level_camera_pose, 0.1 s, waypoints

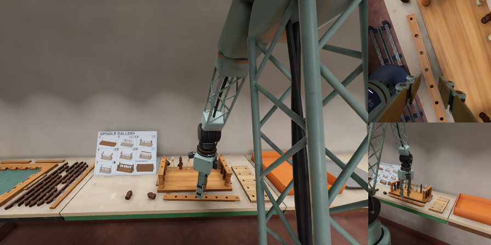R 95 564 495, -4 100 2, 44 0 90, 50. Base. Head -21 20. Camera 1482, 0 34 94, 100 0 0
R524641374496600502544500590050 B500500500 E500500

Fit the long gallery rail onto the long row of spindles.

R524642373498600500515500599050 E502500
